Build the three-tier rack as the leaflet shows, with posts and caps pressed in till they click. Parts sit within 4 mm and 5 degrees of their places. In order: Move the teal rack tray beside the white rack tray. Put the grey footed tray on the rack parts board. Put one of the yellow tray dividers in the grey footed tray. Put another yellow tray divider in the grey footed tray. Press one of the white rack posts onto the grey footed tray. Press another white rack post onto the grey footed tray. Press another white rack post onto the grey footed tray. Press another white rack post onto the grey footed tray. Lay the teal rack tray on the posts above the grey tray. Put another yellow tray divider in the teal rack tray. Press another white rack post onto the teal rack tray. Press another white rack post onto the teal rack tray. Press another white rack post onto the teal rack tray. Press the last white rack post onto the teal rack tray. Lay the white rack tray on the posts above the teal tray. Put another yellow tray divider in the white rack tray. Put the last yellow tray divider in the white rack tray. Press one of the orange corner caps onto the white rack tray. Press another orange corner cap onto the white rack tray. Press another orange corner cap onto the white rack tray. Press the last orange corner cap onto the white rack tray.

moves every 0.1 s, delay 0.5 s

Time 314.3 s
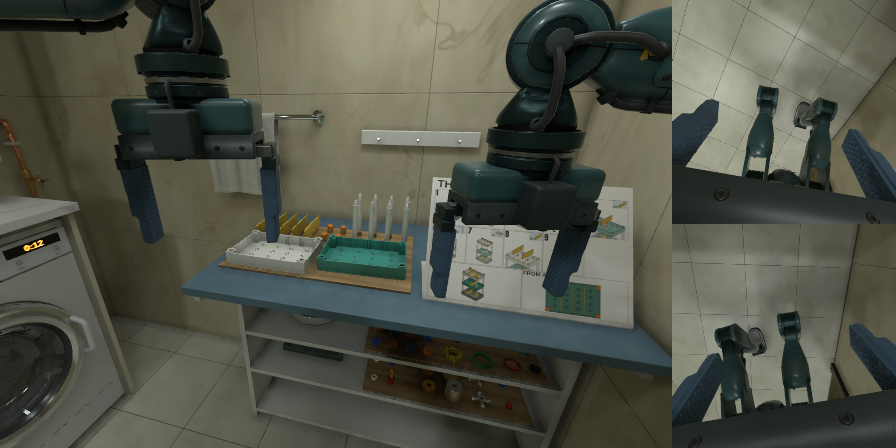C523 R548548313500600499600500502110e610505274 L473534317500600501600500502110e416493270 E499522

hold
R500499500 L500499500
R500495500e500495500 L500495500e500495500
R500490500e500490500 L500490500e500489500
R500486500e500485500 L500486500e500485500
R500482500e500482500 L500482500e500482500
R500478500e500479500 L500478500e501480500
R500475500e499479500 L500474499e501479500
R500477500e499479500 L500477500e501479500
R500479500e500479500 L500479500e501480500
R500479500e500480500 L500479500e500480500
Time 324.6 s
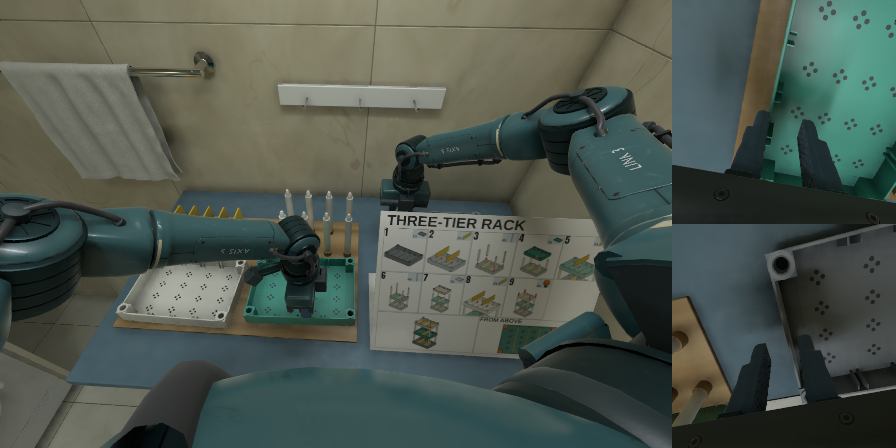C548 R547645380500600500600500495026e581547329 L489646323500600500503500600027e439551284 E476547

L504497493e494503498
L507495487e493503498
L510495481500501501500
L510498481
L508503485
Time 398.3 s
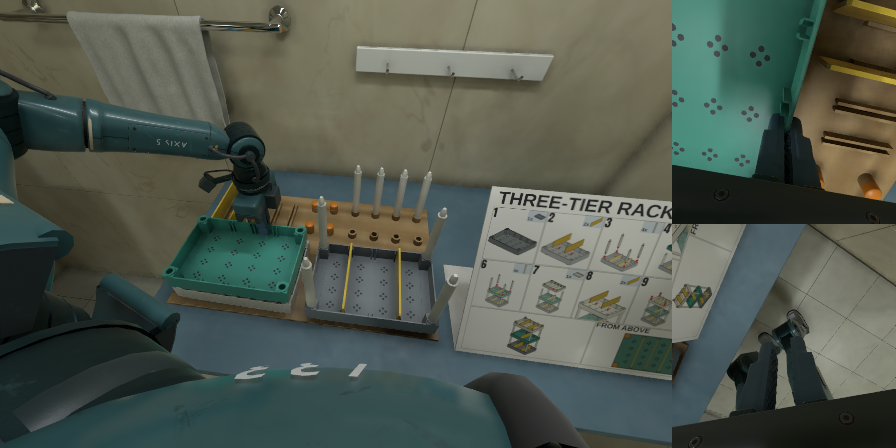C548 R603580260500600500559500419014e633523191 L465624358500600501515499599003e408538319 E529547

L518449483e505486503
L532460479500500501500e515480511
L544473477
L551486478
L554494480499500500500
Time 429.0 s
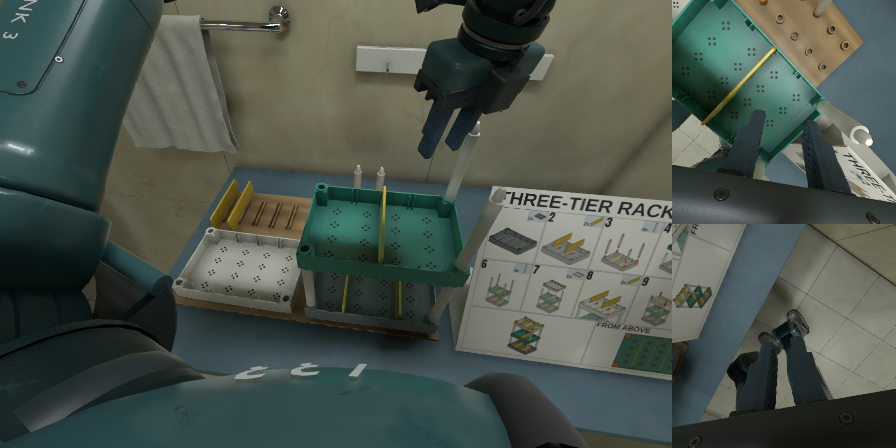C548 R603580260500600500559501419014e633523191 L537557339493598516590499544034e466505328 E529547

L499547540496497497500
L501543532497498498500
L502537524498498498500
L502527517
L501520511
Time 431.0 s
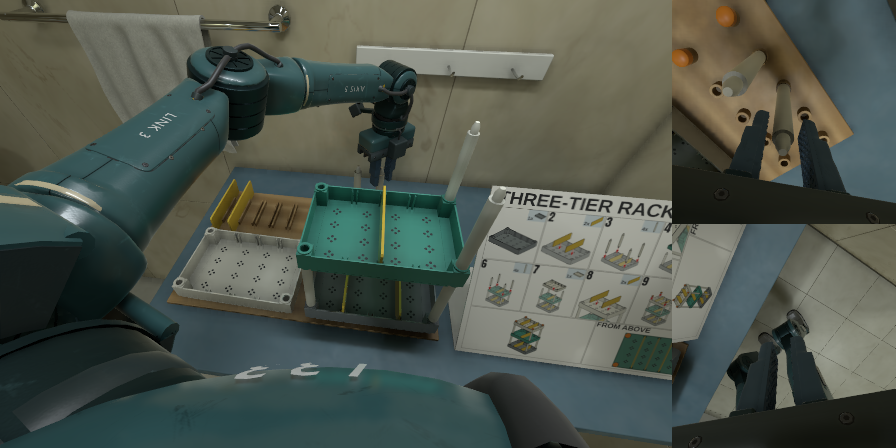C548 R603579260500600500559501419014e633523191 L530609383499600501584500554026e473539335 E529547

hold
hold
hold
hold
L500491500
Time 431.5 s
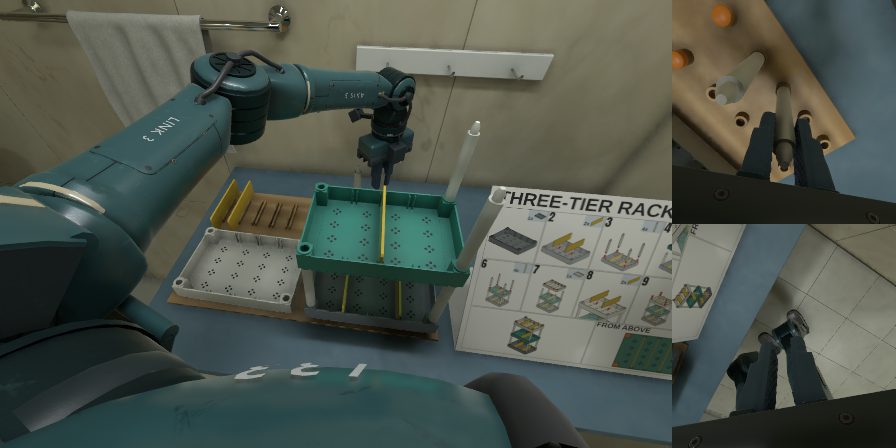C548 R603579260500600500559501419014e633523191 L530611383499600501584500554016e474541335 E529547

L500480499
L500465496
L500452492500499500500e490471500
L499444486500498500500e487466499
L499440479499497500500e485466497
L497441473499497500500
L494442469499497501500
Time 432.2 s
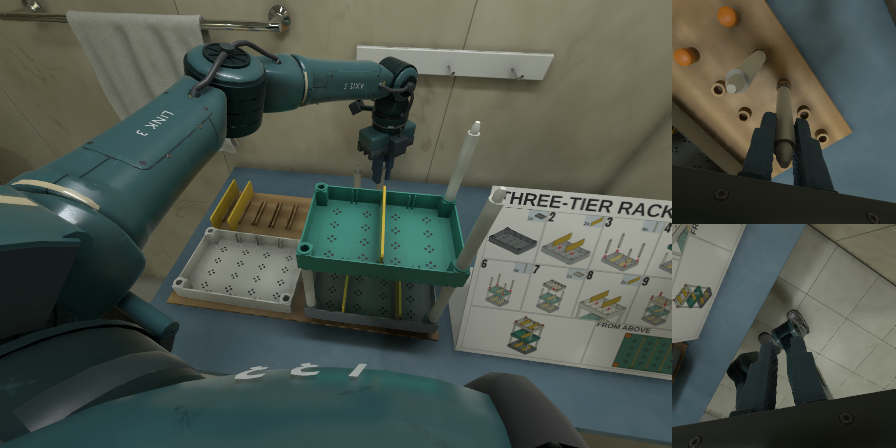C548 R603580260500600500559500419014e633523191 L530602382499600501584500554016e472536335 E529547

L489446464499496501500
L485452460500496500500
L478459456500496500500
L471466452499496500500e462481489
L465479450498496500500e458487488
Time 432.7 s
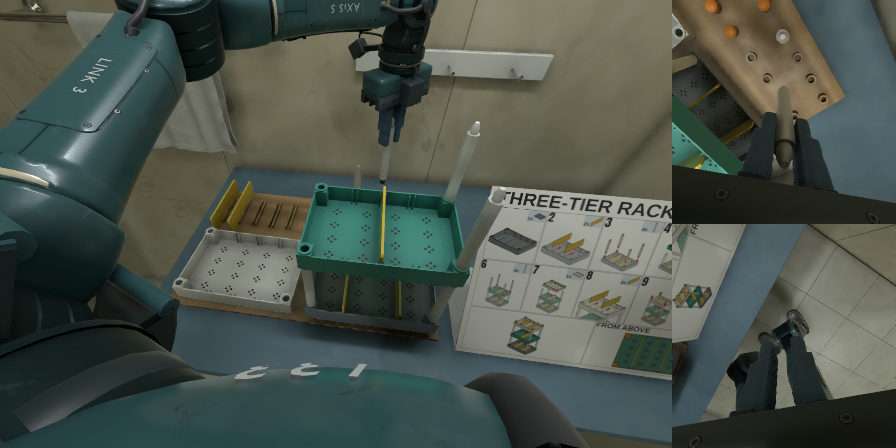C548 R603580260499600500559500419014e633523191 L529570370500600501581499558016e463518333 E529547

L460491449499497501500e455495488
L459502450499497501500e455503488
L461509452499497500500e459508488
L467511456499498500500e466509489
L475511462e476507491
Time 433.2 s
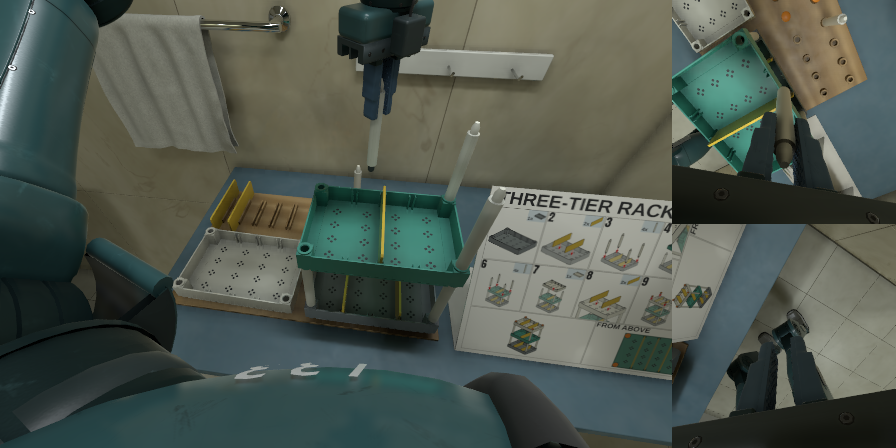C548 R603580260499600500559501419014e633523191 L516550345501600502577498564016e443507328 E529547

L484512471498499501500e485505494
L491510480
L496506490
hold
L500500500500500500500
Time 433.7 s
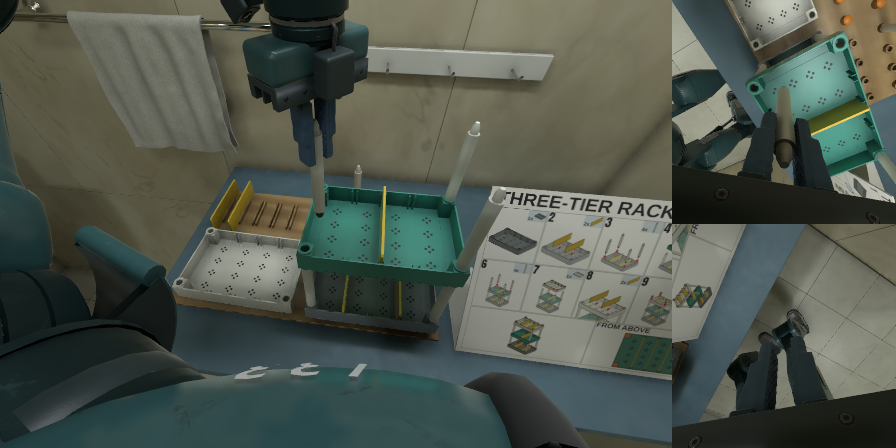C548 R603580260499600500559501419014e633523191 L498553322501600502574498567016e425509322 E529547

L500500500
hold
L499503499
L499506499
L500507499500500499500
L500507500
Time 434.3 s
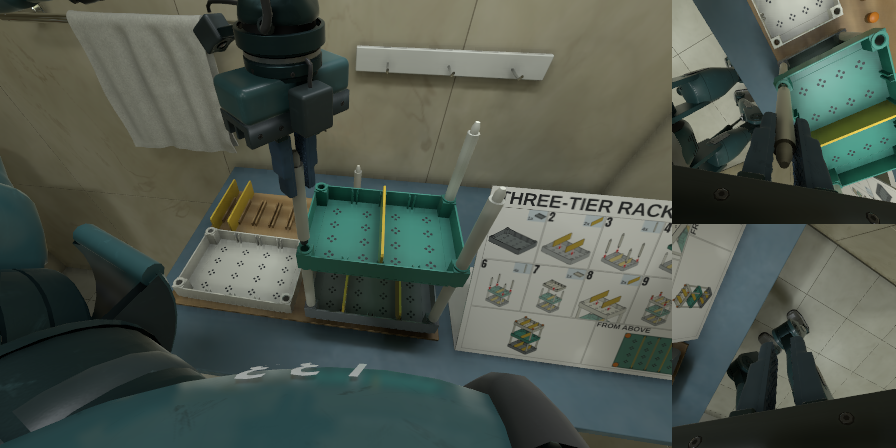C548 R603579260500600500559501419014e633523191 L495556314500600501574500568016e420510320 E529547

L500508500
L500509500
L500509500
L500508500
L500508500
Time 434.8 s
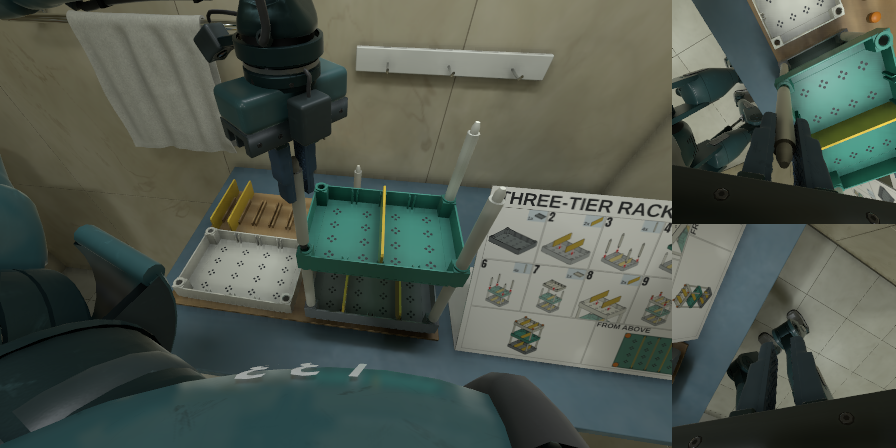C548 R603579260500600500559501419014e633523191 L494558314501600501574499567016e420511320 E529547

L500510500
hold
hold
L500505501
L500501500500500500510
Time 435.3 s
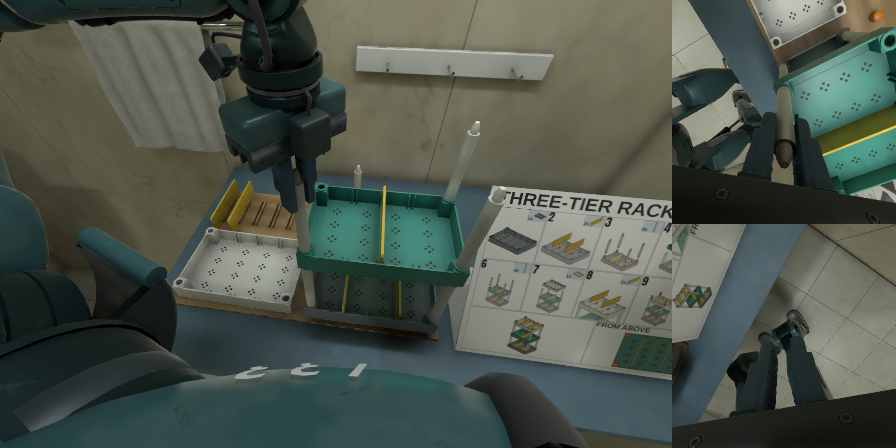C548 R603580260500600500559501419014e633523191 L494562314501600501574499567016e419513321 E529547

L500500500500500500500
hold
hold
hold
hold
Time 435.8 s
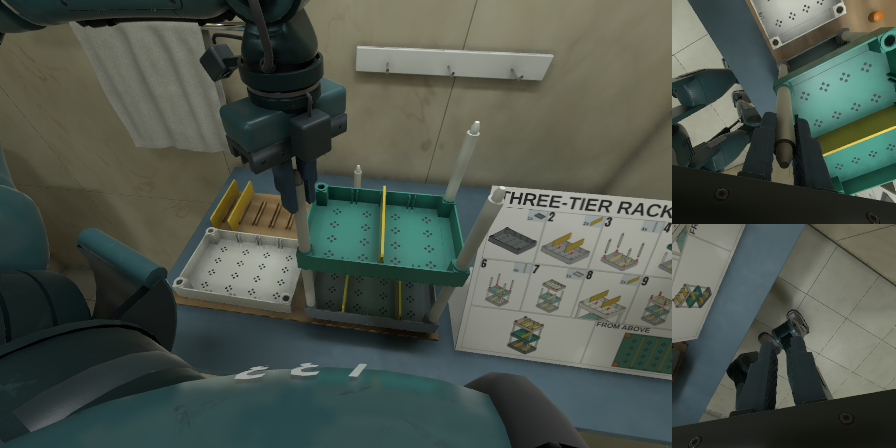C548 R603580260500600500559501419014e633523191 L494562314501600501574499568016e420513321 E529547

L500492500500500500508
L500482500
L500476500e501489496
L500473500e502487495
L500471502500499500500
L502472507500498500500
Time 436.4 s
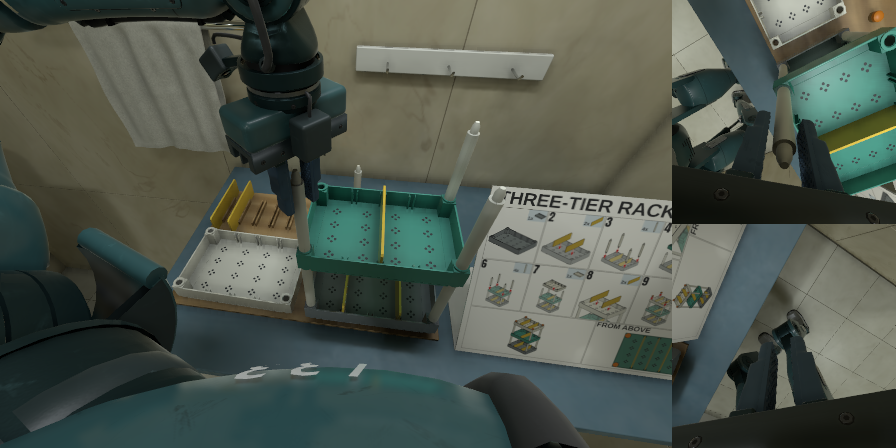C548 R603579260500600500559501419014e633523191 L494562314501600501574499567026e420513321 E529547

L506485519500498501500
L512500532500497500500
L517513543500495500500e515503510
L520521550500494500500e520504512
L522527553500492500500e523507514
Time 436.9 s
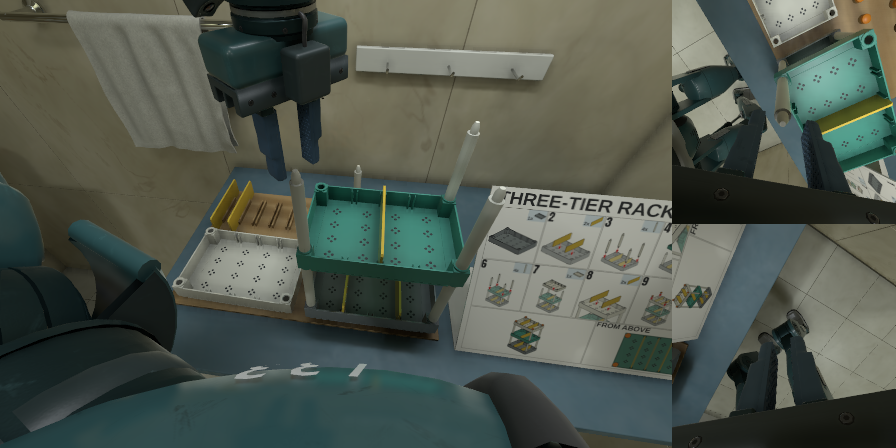C548 R603580260500600500559500419014e633523191 L494547315501600501573498568034e420508319 E529547

L521532553501491500500e525510514
L520535550501492500500e525511513
L520537549501492500500
L519539547501492500500
L517542545501492499500
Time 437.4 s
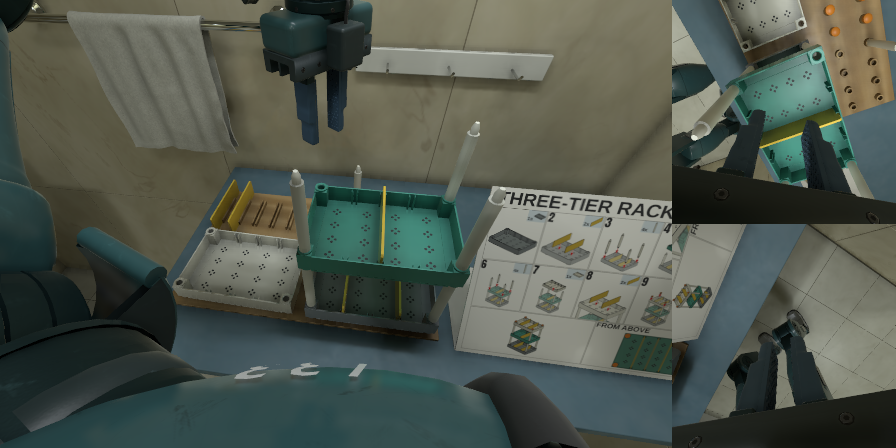C548 R603580260500600500559500419014e633523191 L503553339500600500565500576034e431509325 E529547

L516544542501493499500
L515544539501494500500
L512540532501495500500
L509534525
L505526518501499499500
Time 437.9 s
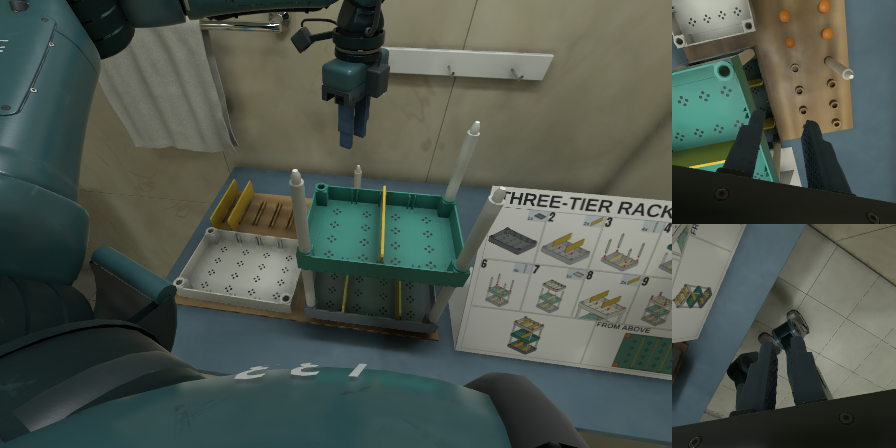C548 R603580260500600500559501419014e633523191 L513574366499600500553500585034e446517332 E529547

L503519512
L502511507
L501504502501500500500
hold
hold
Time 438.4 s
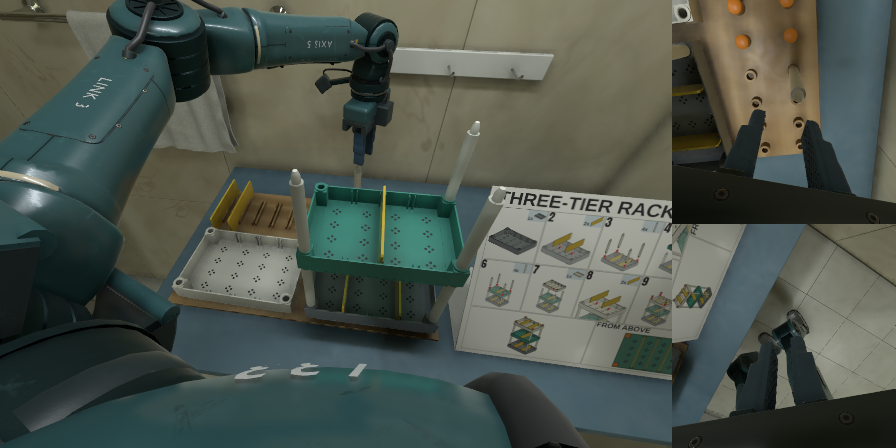C548 R603580260500600500559500419014e633523191 L519593382499600500546500589034e460529336 E529547

L496508502500500500492
L493516503
L494524503
L497527501
L499525500
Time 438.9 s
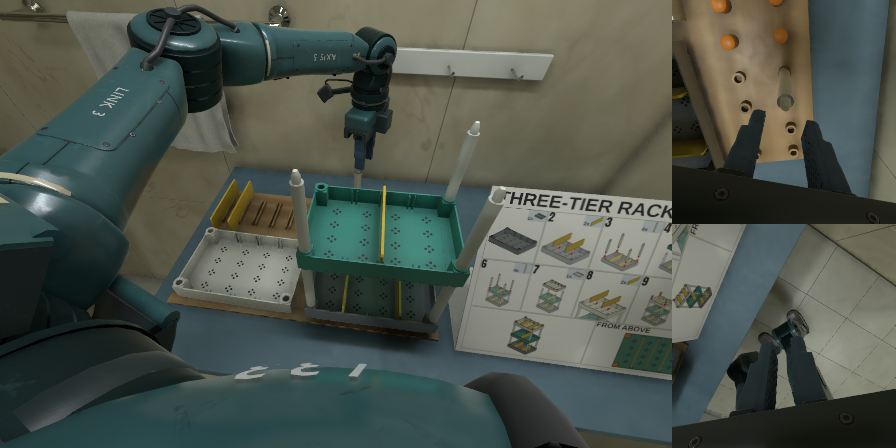C548 R603580260500600500559501419014e633523191 L519596383499600501546499589034e462531336 E529547

L500520500e504506500
L500512500
hold
hold
L500500500500500500474
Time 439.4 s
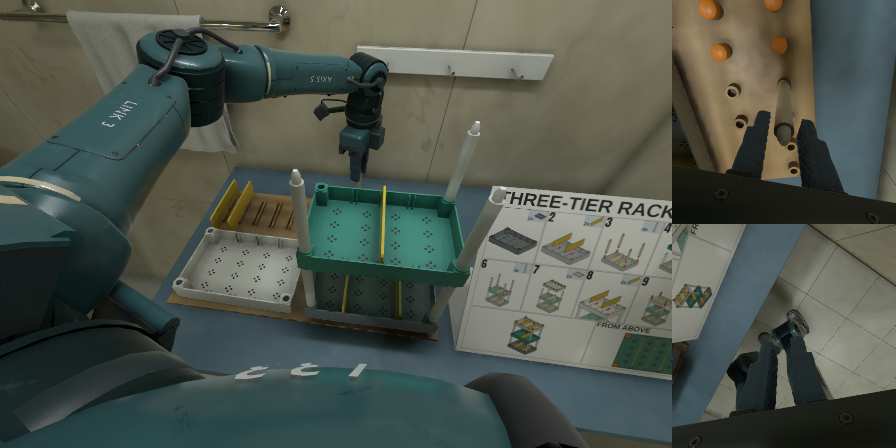C548 R603580260500600500559501419014e633523191 L517608384499600501547499589026e461537336 E529547

hold
hold
hold
hold
hold
L500492500
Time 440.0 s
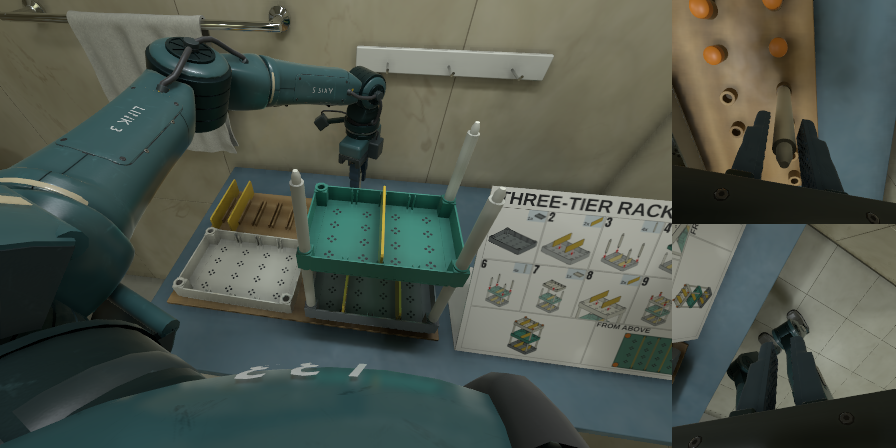C548 R603580260500600500559501419014e633523191 L517611384499600501547499589022e462537336 E529547

L499483500
L498476497500498500500
L496471492500496500500
L493459487500493500500
L491451483499490500500
L489446480499487500500
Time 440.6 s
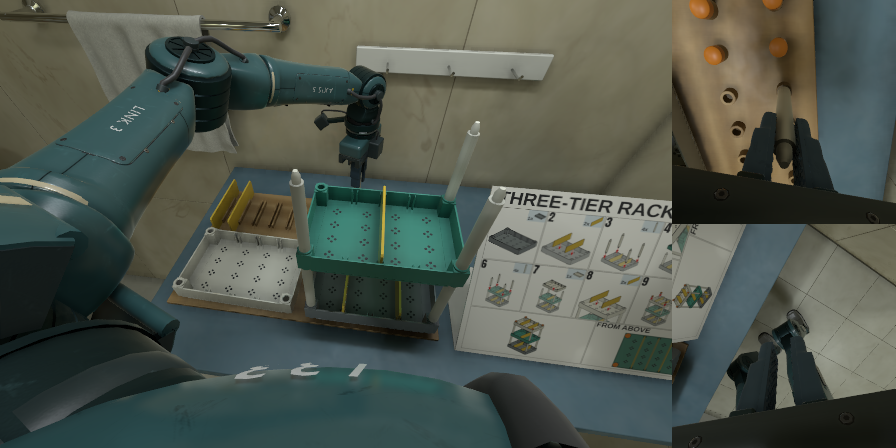C548 R603580260500600500559500419014e633523191 L517609384499600501547499588016e461535336 E529547

L487446478499484500500
L486448475499484500500
L485450472499484500500e476474488
L482456468499485500500
L481463465499486501500
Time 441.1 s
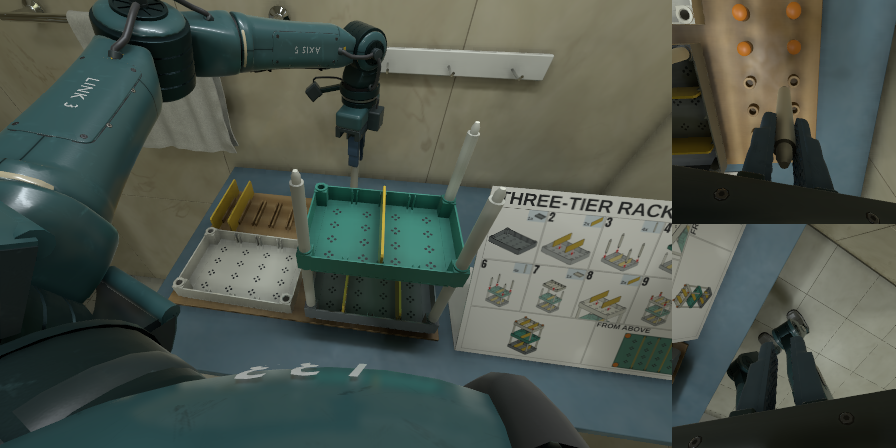C548 R603580260500600500559501419014e633523191 L513587378500600501534499594016e451523334 E529547

L482476465499489501500
L485488468499493500500
L489497474
L493503482499499500500
L496504491
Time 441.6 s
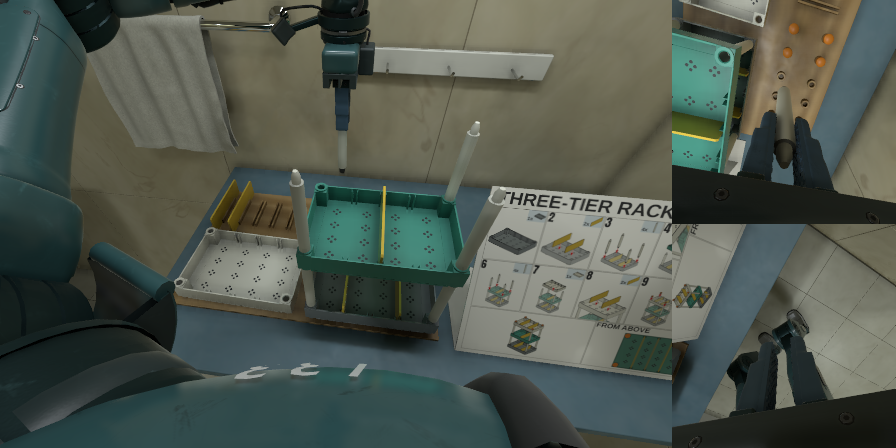C548 R603580260499600500559501419014e633523191 L505561362501600501505499600016e436511328 E529547

hold
hold
hold
L499503500
L498505500501500501500
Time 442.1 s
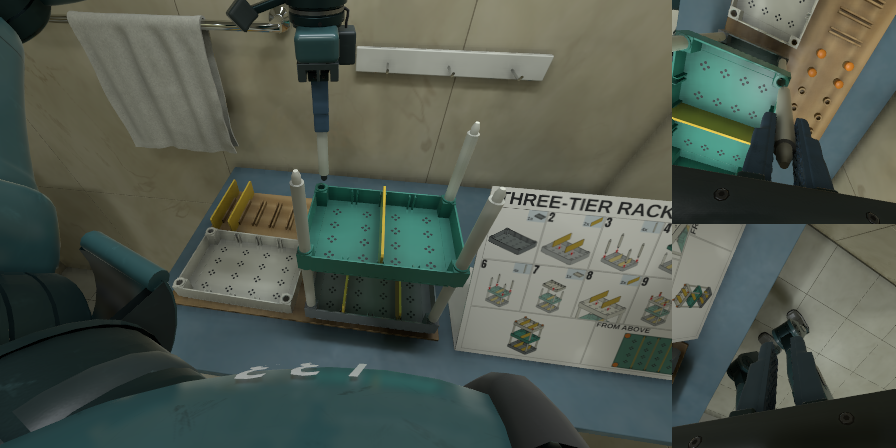C548 R603580260499600500559501419014e633523191 L499557348501600501496500600016e428511325 E529547

L499506501
L500507501
L500509500
L500509500
L500508500e499501500
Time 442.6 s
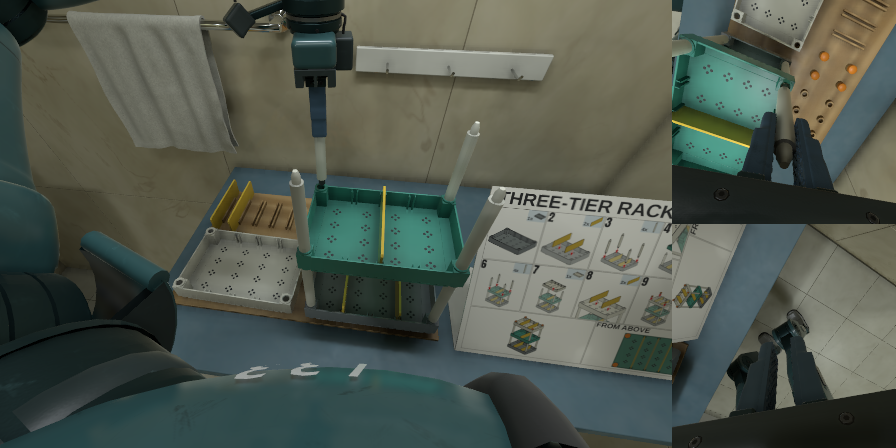C548 R603580260500600500559501419014e633523191 L498558348500600501496499600016e427511325 E529547

L500508500e499499499
L500508500
L500510500
hold
hold
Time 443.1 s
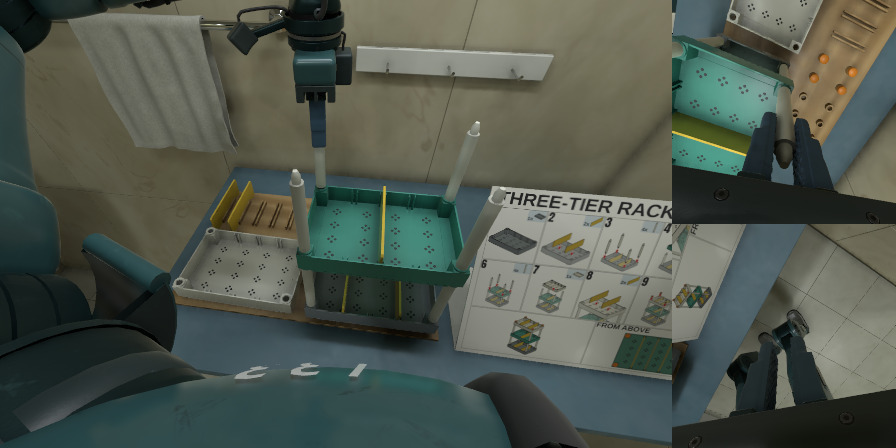C548 R603580260500600500559501419014e633523191 L498562348500600501496499600016e427513325 E529547

L500505500
L500501500499500500510
hold
L500500500
hold
hold
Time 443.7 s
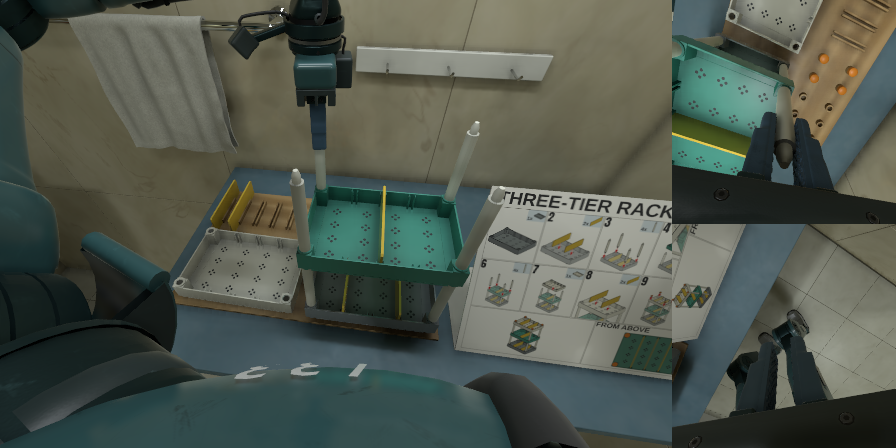C548 R603580260500600500559501419014e633523191 L498562349500600501496499600016e427512325 E529547

hold
L500492500
L500483500
L500479500
L498477500
L492474501
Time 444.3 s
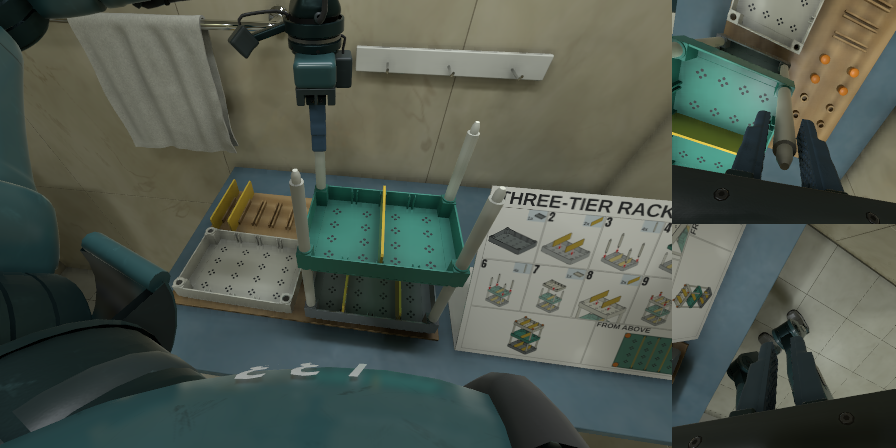C548 R603579260500600500559501419014e633523191 L498562348500600501496499600026e427512325 E529547

L485475503500501500500
L477488508
L473506513500502500500
L471527516500503500500e479516495
L472543517500504500500e478520495
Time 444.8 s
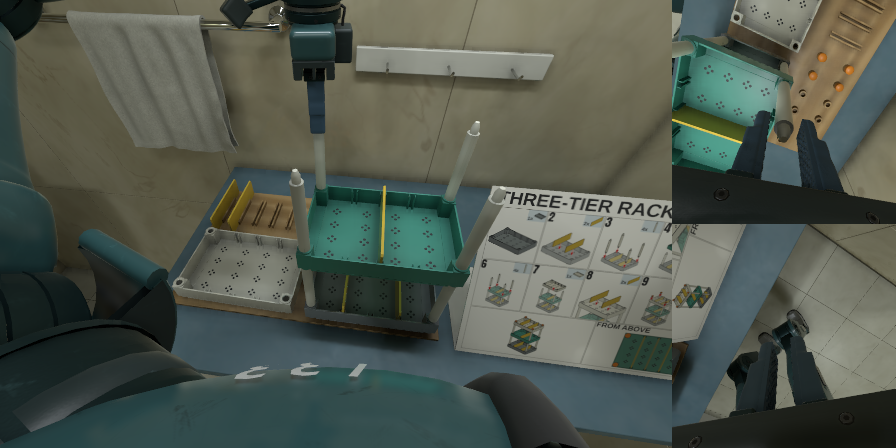C548 R603580260500600500559501419014e633523191 L498554348500600501496499600026e428510324 E529547

L475551515500504500500
L479554513500504500500
L481557510500505500500
L483558508500505500500
L485558506500504500500
